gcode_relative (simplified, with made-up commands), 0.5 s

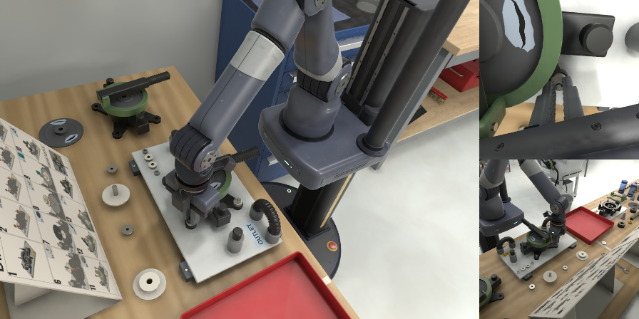R 495 143 34, 0 0 -100, -36 93 1, 12. Base. Camera 709 546 740, -42 -53 -74, -86 50 13

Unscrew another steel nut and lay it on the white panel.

G91 G1 X-0.2 Y0.1 Z0.3 A0.2 B-0.4 C62.5 S8.2
